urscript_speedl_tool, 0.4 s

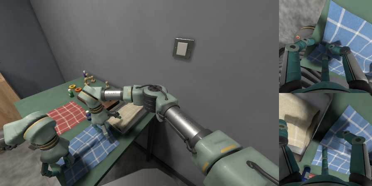R -179 513 375, 15 99 -4, -60 5 -80, 109, tips 0 -103 135, 35 20 146, -39 19 146. L -315 519 210, 3 100 -4, -39 5 92, 24, tips 0 9 146, 35 -21 146, -7 -6 146. Base. Head -19 35. Camera 535, 0 57 82, 100 0 0

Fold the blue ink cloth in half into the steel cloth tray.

speedl(in_tool([0.006, 0.018, 0.006, -0.01, -0.18, -0.01]), a=5) # right
rq_move(62) # right
set_thumb([0.000, 0.000, 0.000]) # right
set_index([0.000, 0.000, 0.000]) # right
set_middle([0.000, 0.000, 0.000]) # right
speedl(in_tool([0.000, 0.000, 0.000, 0.00, 0.00, 0.00]), a=5) # left
rq_move(239) # left
set_thumb([0.000, 0.000, 0.000]) # left
set_index([0.000, 0.000, 0.000]) # left
set_middle([0.000, 0.000, 0.000]) # left
set_base([0.000, 0.000, 0.000])
set_head([0.00, 0.00])
